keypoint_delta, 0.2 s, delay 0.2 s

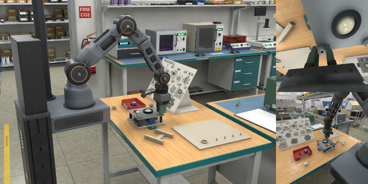R 128 579 1507, 1 100 0, -38 0 93, 23. Base. Camera 666, 0 30 95, 100 0 0

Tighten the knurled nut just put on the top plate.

R501500499466501510534500490 B500500500
